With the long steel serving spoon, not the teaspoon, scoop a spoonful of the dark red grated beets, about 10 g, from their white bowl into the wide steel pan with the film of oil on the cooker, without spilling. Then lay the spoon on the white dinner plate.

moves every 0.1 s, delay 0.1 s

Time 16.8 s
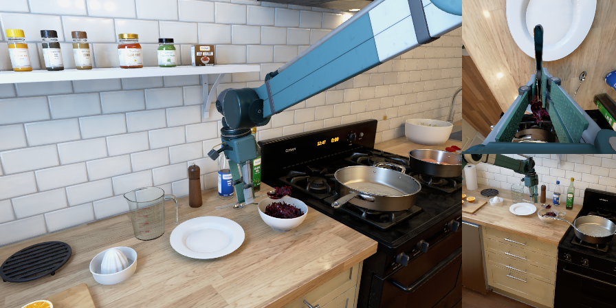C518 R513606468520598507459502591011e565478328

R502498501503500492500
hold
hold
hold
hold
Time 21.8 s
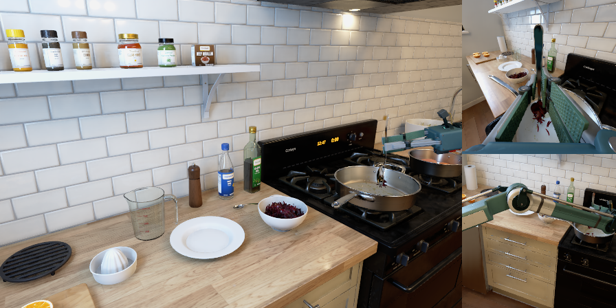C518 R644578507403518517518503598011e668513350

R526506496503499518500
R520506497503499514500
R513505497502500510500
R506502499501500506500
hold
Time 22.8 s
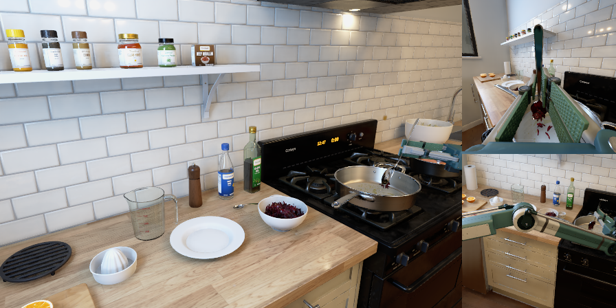C518 R657580504402487517517502599011e676534352

hold
hold
hold
hold
hold
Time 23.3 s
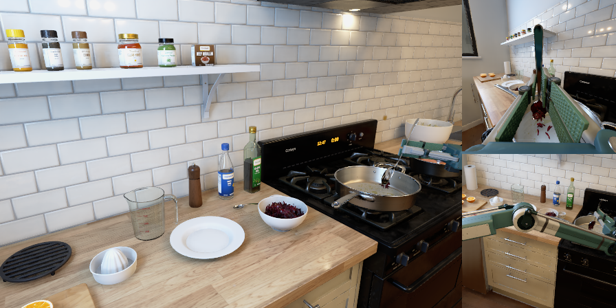C518 R657580504402487517517502599011e676534352

hold
hold
hold
hold
hold
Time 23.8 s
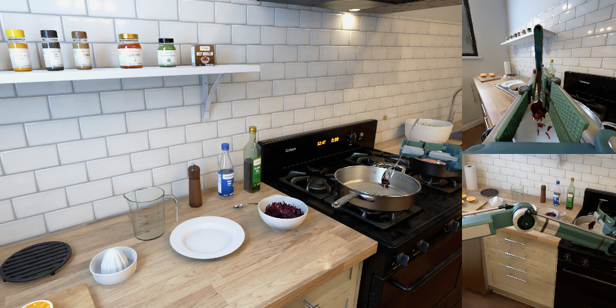C518 R657580504402487517517502599011e676534352

hold
hold
hold
hold
hold
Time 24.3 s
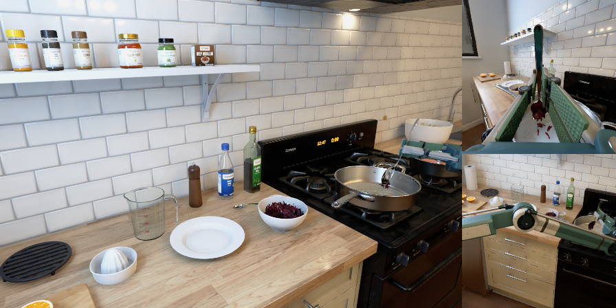C518 R657580504402487517517502599011e676534352

hold
hold
hold
hold
hold
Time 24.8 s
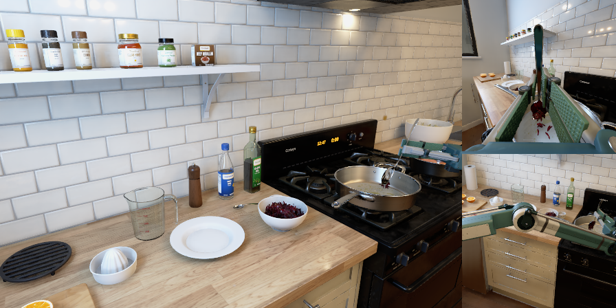C518 R657580504402487517517502599011e676534352

hold
hold
hold
hold
hold
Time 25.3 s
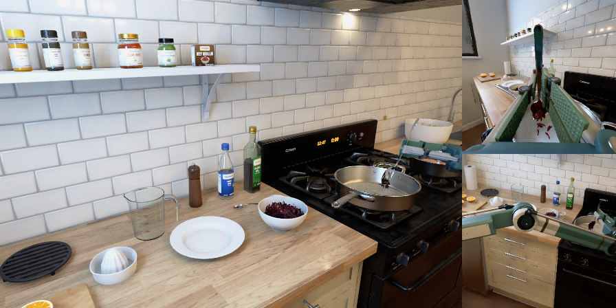C518 R657580504402487517517502599011e676534352

hold
hold
hold
hold
hold
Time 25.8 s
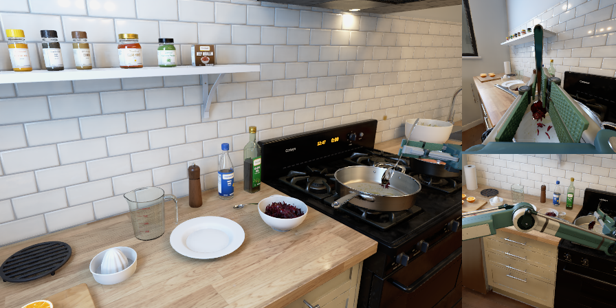C518 R657580504402487517517502599011e676534352

hold
hold
hold
hold
hold
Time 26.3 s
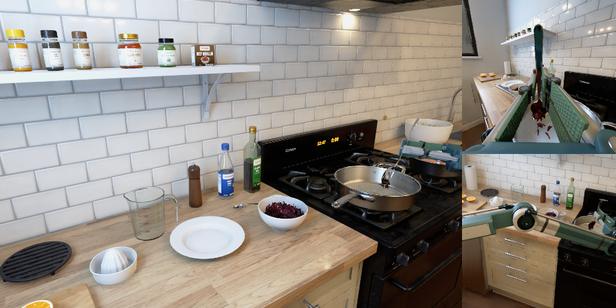C518 R657580504402487517517502599011e676534352

hold
hold
hold
hold
hold
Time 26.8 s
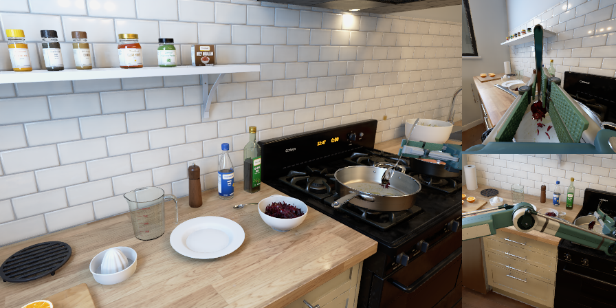C518 R657580504402487517517502599011e676534352

hold
hold
hold
hold
R501500502499501498500
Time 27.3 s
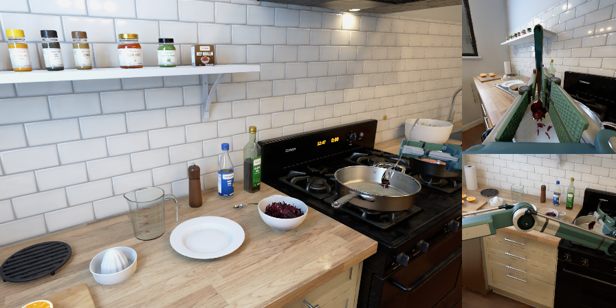C518 R657580504402487517517502599011e676534352

R502500505499502496500
R504499510498503491500
R506500514497505487500
R511504514497506485500
R516509513496506484500
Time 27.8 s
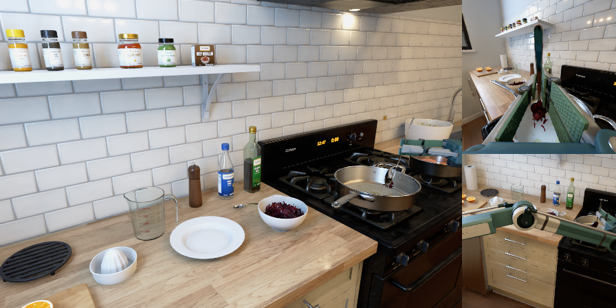C518 R658580508402500520520503598011e676531351

R522514506496504486500
R525517497497503490500
R524514494499502494500
R519509495499500496500
R515503496499499497500
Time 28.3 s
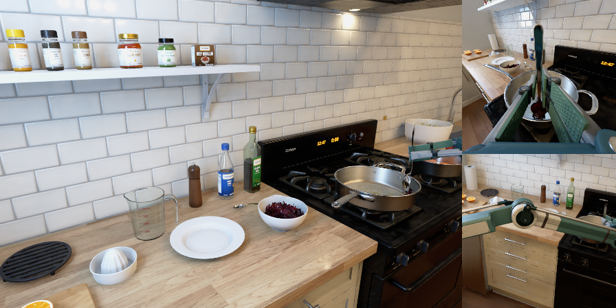C518 R670588510406521526527503596011e680526349

R512498496
R507492497
R503488499
R501486500
R500486500
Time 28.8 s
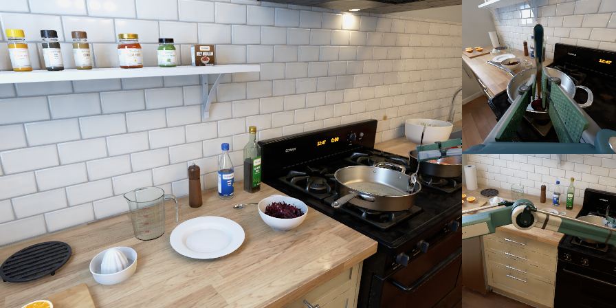C518 R675586508406523525527503596011e682526348

R495487501501501503500
R490489503502501506500
R488492504502500508500
R488494504502499508500
R491497503502500507500
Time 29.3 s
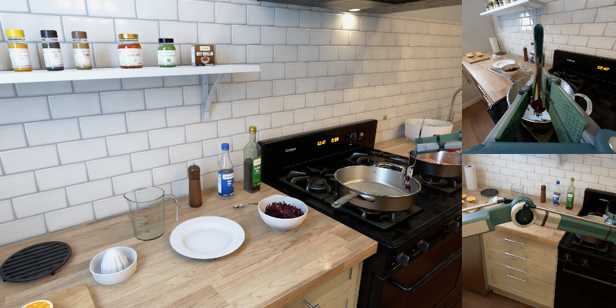C518 R671579510405516526527503596011e680525348

R495498501
R498499500501500502500
hold
hold
hold
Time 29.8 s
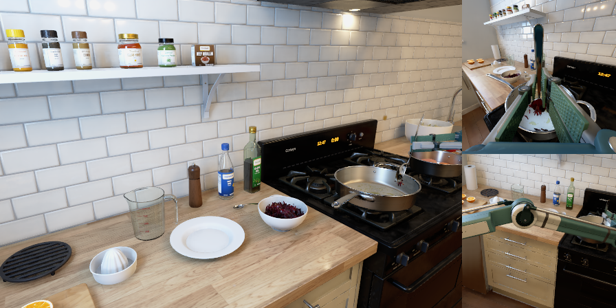C518 R669578510404510526527503596011e680526349

hold
hold
R501506501500500499500
R502512501499500498500
R502519502499499497500
